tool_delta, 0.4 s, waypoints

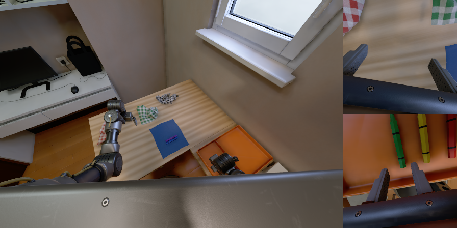R 278 777 134, 15 98 9, 50 0 -87, 39. L -313 718 406, 0 100 0, 100 0 5, 110. Base. Head -3 55. Camera 832, 0 82 57, 100 0 0

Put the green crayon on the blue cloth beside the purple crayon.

R497505517500500500500 L500500500 B500500500
